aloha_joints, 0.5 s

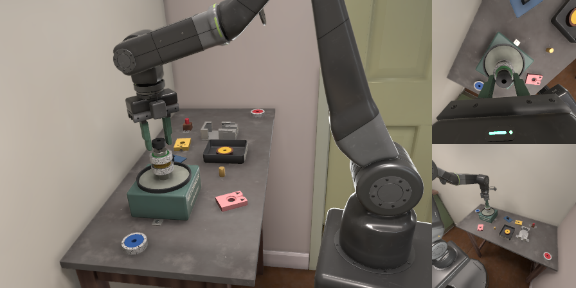R joints -10 29 77 0 74 48, 565 19 1077, 0 -1 -100, -62 -79 0, 41. Torso joints 468. Base. Camera 118 685 1447, 36 -82 -44, -93 -37 -7
[-0.170, 0.512, 1.337, -0.006, 1.290, 0.834, 0.37, 0.468, 0.000, 0.000, 0.000]

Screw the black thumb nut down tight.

[-0.169, 0.509, 1.339, -0.001, 1.289, -0.273, 0.37, 0.468, 0.000, 0.000, 0.000]
